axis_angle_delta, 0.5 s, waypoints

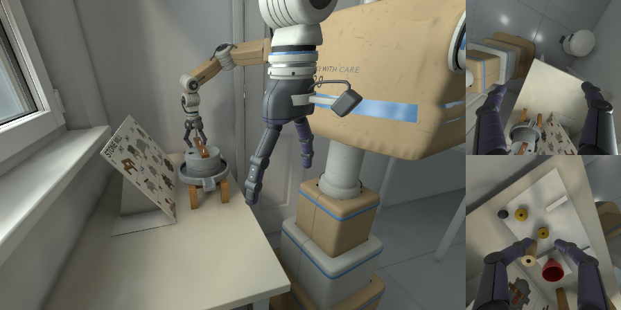R 322 -578 68, -1 1 -100, -75 66 1, 37, tips 0 -27 146, 0 26 147. L 369 159 297, 0 0 -100, 95 30 0, 126, tips 0 73 146, 0 -72 147. Base. Camera 560 390 469, -37 -83 -42, -91 42 -3

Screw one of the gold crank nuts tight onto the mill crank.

right position: 0.2 0.1 -4.9; rotation: -0.30 -0.60 -0.74 0.8; gripper: 3.7; thumb: 0.0 0.0 0.0; index: 0.0 0.0 0.0
left position: 0.0 0.0 0.0; thumb: 0.0 0.1 0.0; index: 0.0 -0.1 0.0
base: 0.0 0.0 0.0
